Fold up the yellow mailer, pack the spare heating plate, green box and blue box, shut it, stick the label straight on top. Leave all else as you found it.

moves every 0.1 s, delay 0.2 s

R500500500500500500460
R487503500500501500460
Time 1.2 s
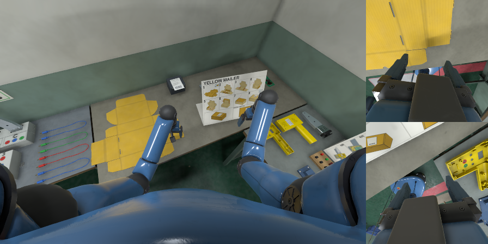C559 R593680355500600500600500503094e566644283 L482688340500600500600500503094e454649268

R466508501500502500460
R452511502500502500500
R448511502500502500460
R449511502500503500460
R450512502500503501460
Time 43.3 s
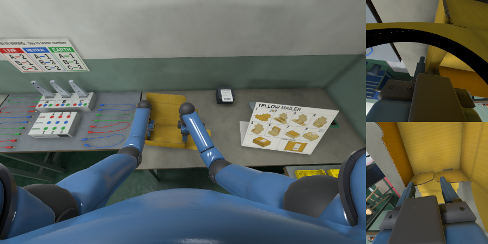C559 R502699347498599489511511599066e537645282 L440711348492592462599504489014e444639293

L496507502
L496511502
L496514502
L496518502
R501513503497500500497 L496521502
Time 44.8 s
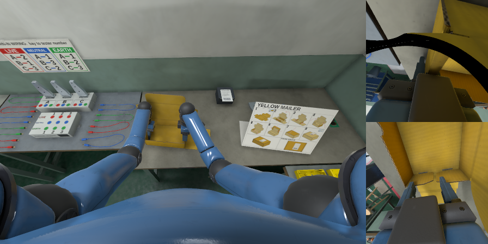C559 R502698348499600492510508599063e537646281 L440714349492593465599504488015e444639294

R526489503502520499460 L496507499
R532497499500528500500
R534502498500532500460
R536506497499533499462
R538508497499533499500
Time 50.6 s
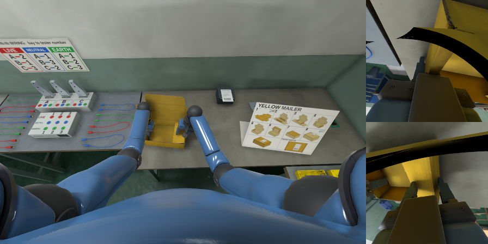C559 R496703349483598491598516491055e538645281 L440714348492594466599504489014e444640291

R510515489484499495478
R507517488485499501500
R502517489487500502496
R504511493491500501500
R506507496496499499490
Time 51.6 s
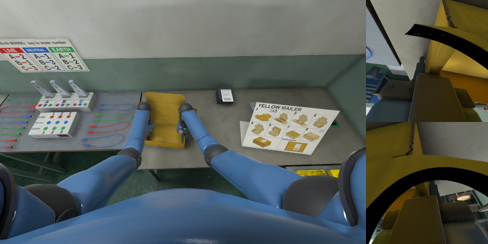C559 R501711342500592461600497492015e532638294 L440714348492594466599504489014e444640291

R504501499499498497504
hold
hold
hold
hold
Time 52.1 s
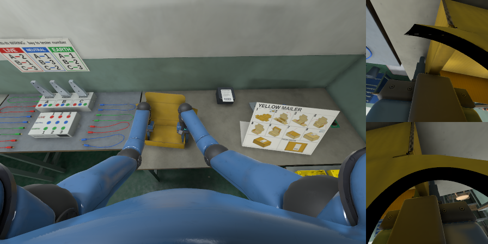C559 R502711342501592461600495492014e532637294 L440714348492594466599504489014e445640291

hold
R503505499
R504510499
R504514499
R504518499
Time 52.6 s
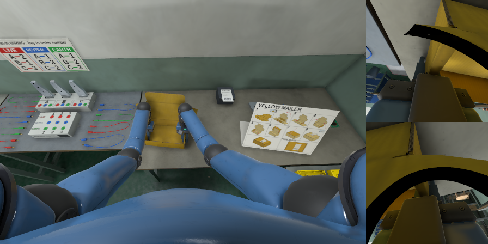C559 R502711343501592461600495492014e532637296 L440714349492594466599504490014e445640292

R504520498
R504520498
R504519497
hold
hold
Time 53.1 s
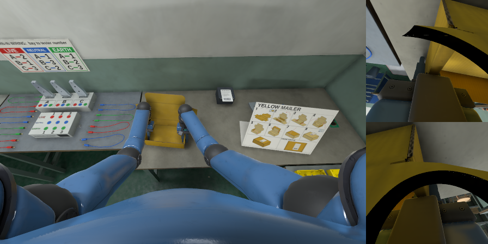C559 R502714345501594465600496492015e532637296 L440714349492594466599504490014e444639293

hold
R501508498497499499500 L499502498499500502500
R499501500499499500500 L499499498500500501500
R505499501499499500500 L504498499500499501500
R515499501499499499500 L514498499
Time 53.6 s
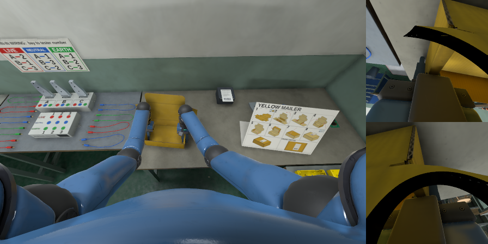C559 R501714343500594465600498493014e533639292 L440713347494594466599503490014e444641289

R530499501499498498504 L529499497500498502500
R543500502500497498500 L541499496501498502500
R551500503500497498500 L549499496501497502500
R554500503500496498500 L552500496501497502500
R551500503500496498500 L549501496501498502500
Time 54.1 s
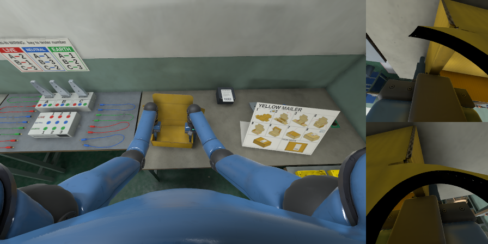C559 R519713344500594465600499497014e540641290 L457713346496594465600503495013e450641289

R544500503500497497500 L542501497501498502500
R532500502499498497500 L531501498
R521501501499498497500 L519501498501500502500
R510501500 L509501499501500502500
L502501500
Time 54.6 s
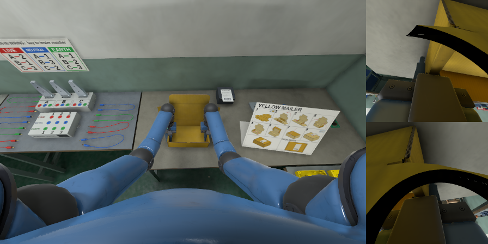C559 R539714346502594465600499501013e547643288 L477713344498594465600502500014e458639290

R501501499
hold
R501501499499499498520 L499500500500501503520
hold
hold
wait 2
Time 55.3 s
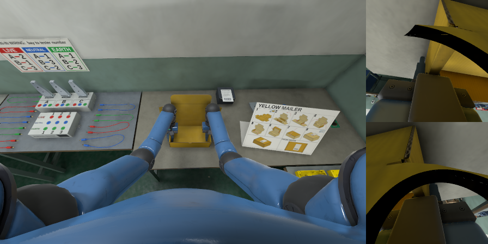C559 R540714346503594466600498502030e548643288 L478713344497594466600503500026e458639290

hold
R499500500500500500500 L500498501501500500500
R499492501504500500500 L500487502507500499500
R499482501508500501500 L499473502513500499500
R499476500511500501500 L499465501516500498500
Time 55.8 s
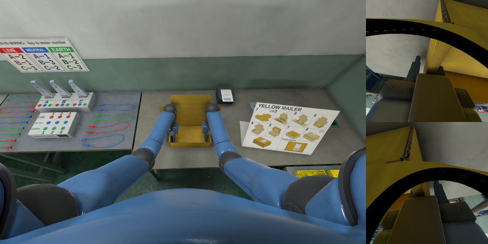C559 R540713346503594467600497502033e548644286 L478712344496595468600504499034e457641287

R500471499513500501500 L497460501520500498500
R499468500515500501500 L494456503523500498466
R499467502516500502500 L479467503516500498500
R499466503516500502500 L460485503
R500475503512500501500 L448497503499501500500
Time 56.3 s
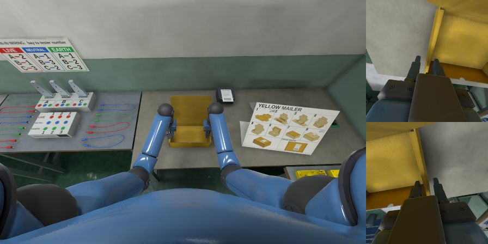C559 R540698347501600491600499501033e549649272 L475692346499600502600501500034e452649269

R499489502506500500500 L445501503498502500500
R499497501 L445504502498502500500
L446505502498501501500
L446507502498501501500
L446509501
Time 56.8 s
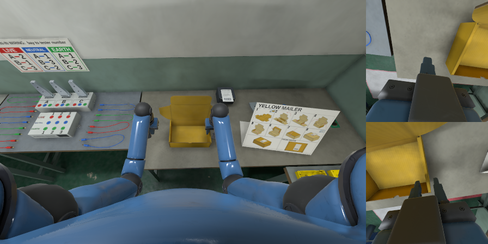C559 R540689347500600505600500501033e550650267 L447691347501600502600499498000e445649268

L447513501499501501500
R500500500 L448516502
L449518502
L449519501
L450520501
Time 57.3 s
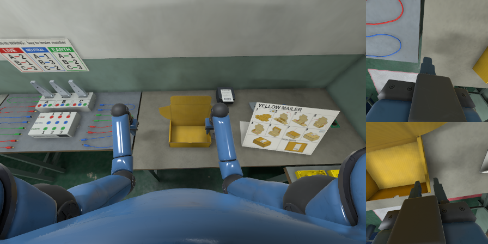C559 R540689347500600505600500501033e550650267 L418698348500600500600500496000e437648271

L451521501
L461525501
L475531501
L489526501
L499514501
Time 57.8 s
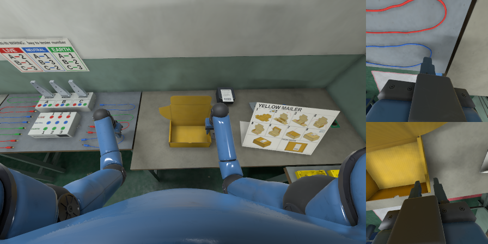C559 R540689347500600505600500501033e550650267 L394711348500600500600500496000e428645277

L506506498
L511502496
L514500495
L514500495
L513500495
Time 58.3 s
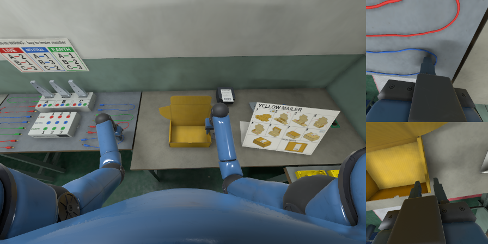C559 R540689347500600505600500501033e550650267 L396717347500600500600500496000e430646275

L513500496
L514500495
L514499495
L509490497
L503478498
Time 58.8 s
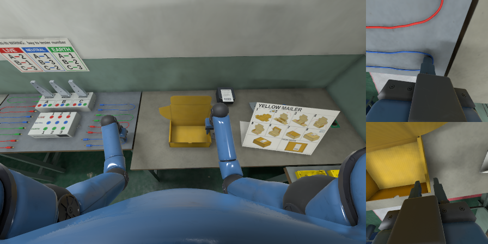C559 R540689347500600505600500501033e550650267 L403717345499600500600501496000e434648271

L499478500
L499489500
L499497500
hold
hold
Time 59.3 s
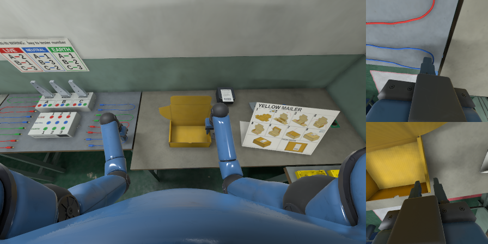C559 R540689347500600505600500501033e550650267 L405709344499600500600501496000e434648270

hold
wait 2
R501499499 L501499500
L502499500
R501500499
hold
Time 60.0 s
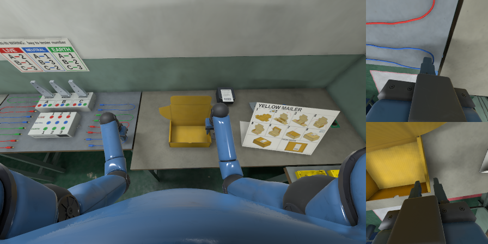C559 R540689347500600505600500501033e550650267 L405709344500600500600500496000e434648270

hold
R519492490503504501540 L489492501
R539484480506508502540 L480482503
R546482476507509502540 L485467502
R546483476507508501540 L494459500
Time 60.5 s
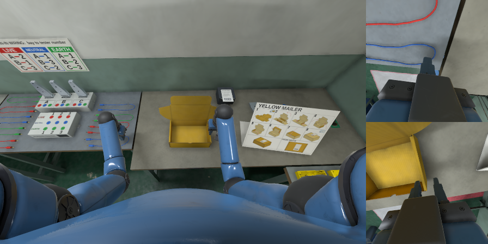C559 R549686342499600510600502495033e552652260 L401705345500600500600500496000e433647271

R546483476507508501540 L499472500
R546482477507509501540 L500491500
R546482478507509501531
R542484479507508501500
R526491486504505500500
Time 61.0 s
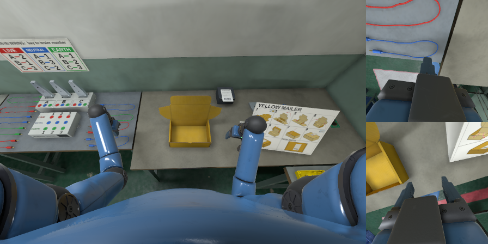C559 R573676330498597524598507480079e552652247 L399694345500600500600500496000e431647273

R509497495
hold
hold
R500500500500500500500
hold
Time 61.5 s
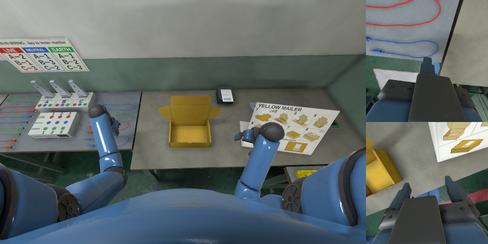C559 R580674327499596527597508476090e551652245 L399694345500600500600500496000e432647273

hold
R501498500 L500497500
R500491500e500492500 L500491500e500492500
R500483500e500483500 L500483500e500483500
R500477500e500479501 L500477500e500479500
R500475499e501480502 L500475499e500479500
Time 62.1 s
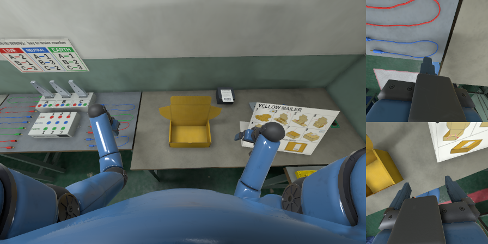C559 R580673327499596527597508476090e551651245 L399693345499600500600501496000e431646273

R500477499e500480501 L500477499e500480500
R500479500e500480500 L500479500e500480500
R500480500e500480500 L500480500e500480500
R500483500e499480498 L500483500e500480500
R500490500e498483497 L500490500e500483499
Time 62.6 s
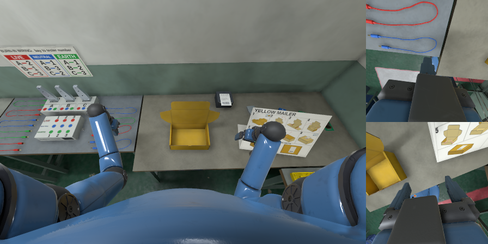C559 R580672327499596527597508476090e551651246 L399692345500600500600500496000e431646273

hold
hold
hold
hold
hold
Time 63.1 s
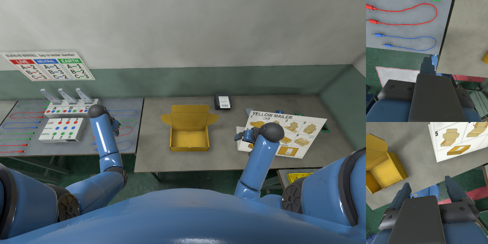C559 R580674327499596527597508476090e551652245 L399694345500600500600500496000e432647273

B502497504
B507490515
B515480530
B522470544
B529461556
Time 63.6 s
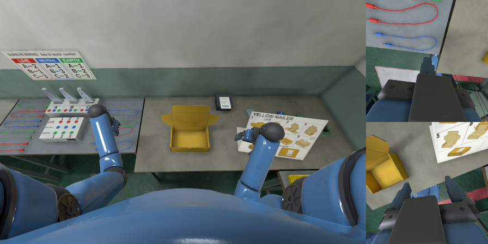C559 R581673327499596528597508476090e554653248 L399694346500600500600500496000e434647274

B533456564
B536454568
B536454569
B534457566
B529463558
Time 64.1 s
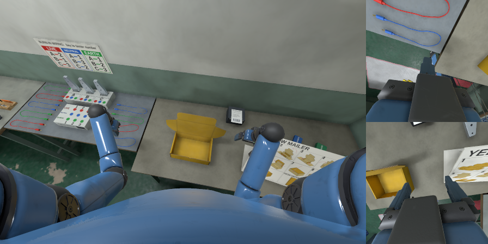C559 R580674327499596527597508476090e552652249 L398694345499600500600501496000e432647273

B523470546
B516478533
B508488517
hold
hold
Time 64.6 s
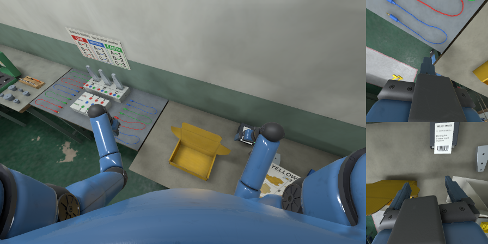C559 R580674326499596527597508476090e550652244 L398694344499600500600501496000e431647272

hold
hold
hold
hold
hold
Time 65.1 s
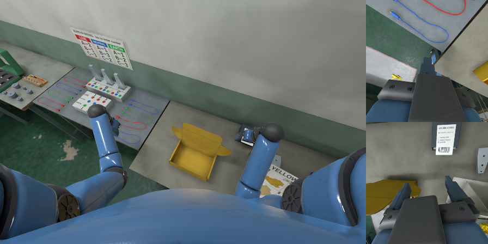C559 R581673327499596527597508476090e552652246 L399694345500600500600500496000e432647274

hold
hold
R502501499
R521510500497500501500
R540520501494500502500
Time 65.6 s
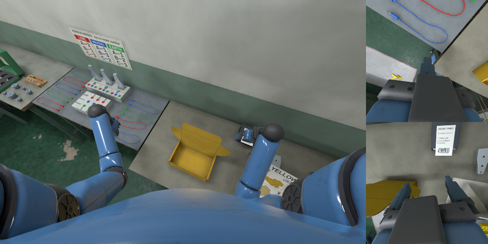C559 R580674327499596527597508476090e551652245 L399694345500600500600500496000e432647273

R549525501493501502500
R550527499492501501500
R549527497492500501500
R547527495493500501500
R546528493493501501500
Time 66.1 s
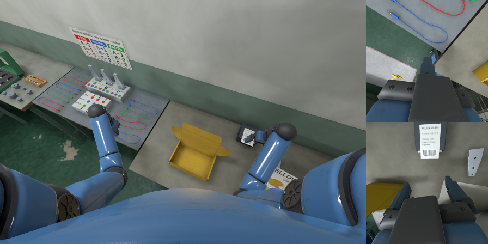C559 R602686326496599516596508474090e560652257 L399694345499600500600501496000e431647273

R545530493494502500500
R545531493495503498500
R545532491496503497500
R545533490497504497500
R543533489497504497500
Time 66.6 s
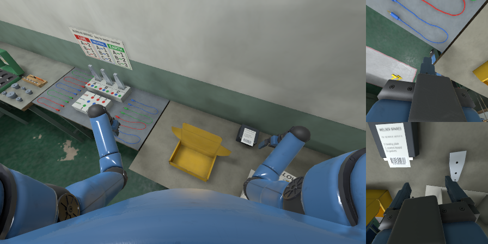C559 R627702323495600505595506471090e573648266 L399694345500600500600500496000e432647273

R541533487497504497500
R537531488498504497500
R523520492
R509508497
hold
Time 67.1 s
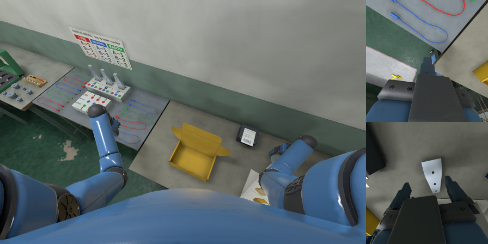C559 R649720317499600501593501464090e586642272 L399694345500600500600500496000e431647273

R500499500499500499500
hold
hold
R501513499500498500500
R502526498500496500500
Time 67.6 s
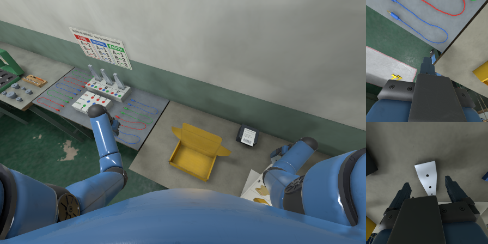C559 R650721317500600500593500464090e587642272 L399694345500600500600500496000e432647273

R502529498
R501525499501499500465
R500517500
R499509500
hold
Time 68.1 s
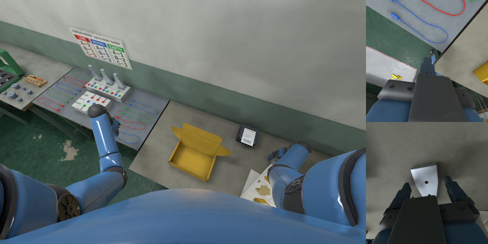C559 R650733316499600500595501467090e592638275 L399694345499600500600501496000e431647273

hold
R500500500500500500482
hold
hold
hold
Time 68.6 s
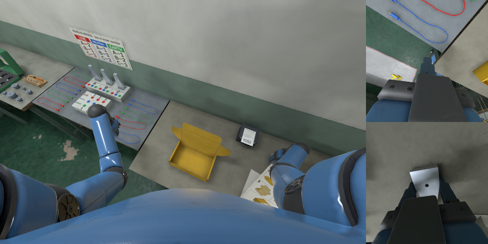C559 R651735316500600500595500467059e593638276 L399694345500600500600500496000e432647273

hold
R496483502500501499500
R490465504500502499500
R481460508500503498500
R469463512499505497500
R462466515499507497500
R460468516500507497500
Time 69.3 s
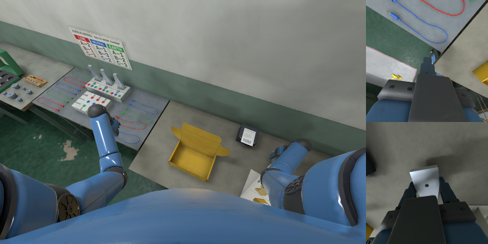C559 R644722319502600500593498464059e579645270 L399694345499600500600501496000e431647273

R460470514500506497500
R458471511499505498500
R456472507499504499500
R454474502499503499500
R454478493499502499500
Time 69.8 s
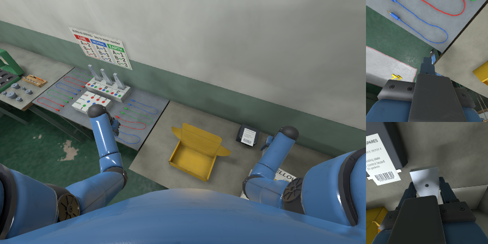C559 R622705326508600499588492453059e565650264 L399694345499600500600501496000e431647273

R454484483
R456490474499500501500
R458493468
R458495466499499502500
R459496466
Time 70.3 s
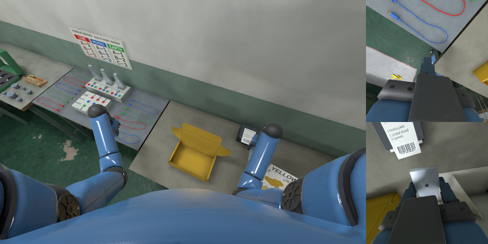C559 R598696317509600497587490451059e553652248 L399694345499600500600501496000e432647273

R458496467499499501500
R457496468499499501500
R455498471499499501500
R452499476499499502500
R450501484499499502500
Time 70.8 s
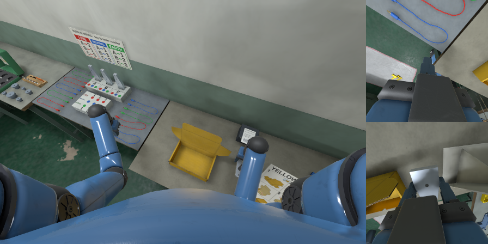C559 R575694300508600496588491453059e546649225 L399694345499600500600501496000e432647273

R449504493499498502500
R448507502500498502500
R449509511501499503500
R451510520501499503500
R454511526501499503500
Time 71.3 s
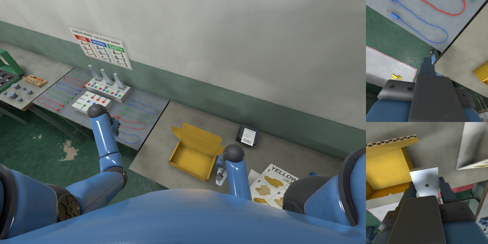C559 R547697295506600496589492455059e558648221 L399694345499600500600501496000e431647273

R456512531501499502500
R459512534501499502500
R460512535501499502500
R461513535501499502500
R461512535502499502500
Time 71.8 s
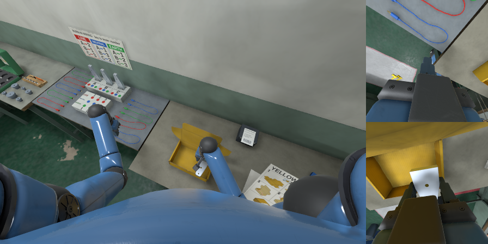C559 R524703310503600498590496457059e555652242 L399694345499600500600501496000e432647273

R462511534502499503500
R471508526
R486503513
hold
R499498500
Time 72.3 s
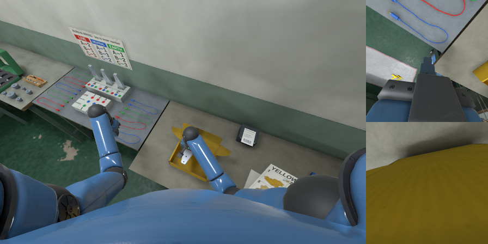C559 R506710326500600500591499458059e547652257 L399694345500600500600500496000e432647273

hold
hold
hold
hold
hold
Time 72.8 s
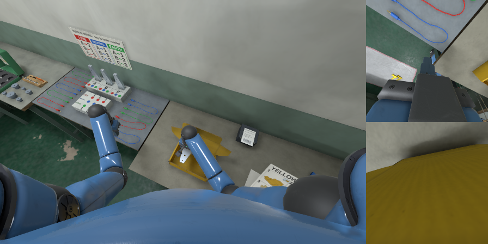C559 R506710326500600500591500458059e546652258 L399694345499600500600501496000e431647273

R500499501
hold
R500499500
hold
hold
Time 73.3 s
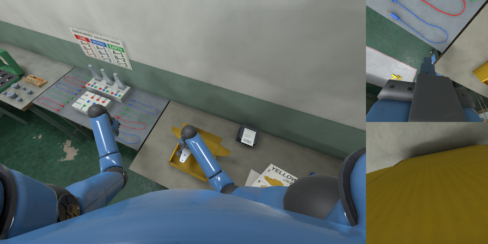C559 R505710327500600500591500458059e546652258 L399694345500600500600500496000e431647273

R500521501
R500542502
R501550501
R500546500
R500530499
